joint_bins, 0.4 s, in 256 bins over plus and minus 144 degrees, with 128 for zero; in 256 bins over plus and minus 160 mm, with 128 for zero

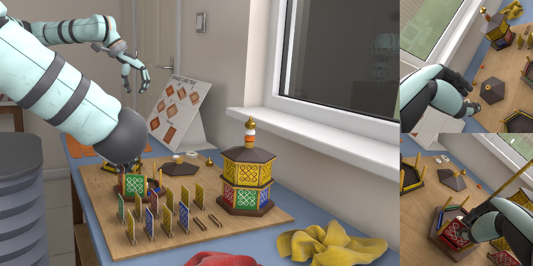R joints 57 10 -81 100 43 -104 133, 366 118 83, 3 18 -98, 100 6 4, 0, tips 13 35 104, 18 45 105, 3 45 106. L joints 33 81 -24 123 92 -72 44, 450 289 271, 0 0 -100, -91 42 0, 23, tips 13 -21 105, 18 -57 106, 4 -57 105. Torso joints 275. Base. Camera 172 -770 415, 41 88 -25, 91 -42 3

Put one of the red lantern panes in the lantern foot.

127 128 127 126 126 130 128 0 128 128 128 128 128 128 128 128 128 128 128 128 128 128 128 128 72 128 128 128 128 128 128 128 128 128 128 128 128 128
